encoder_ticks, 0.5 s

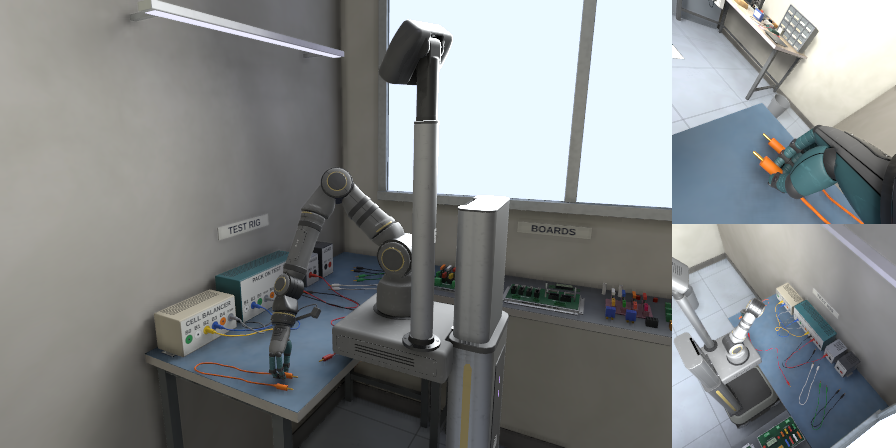R joints 1 40 42 128 -137 -13 73, 252 293 20, -9 -4 -100, -15 99 -3, 6, tips 12 31 104, 17 51 105, 3 49 105. Torso joints 578. Base. Camera -375 1068 625, 50 -84 -22, -86 -51 -2
2059,2506,2524,3501,486,1897,2881,6,12,31,104,17,51,105,3,49,105,578,0,0,2048

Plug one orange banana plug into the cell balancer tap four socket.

2177,2375,2660,3574,678,2053,2970,0,15,50,96,17,37,100,4,43,102,578,0,0,2048
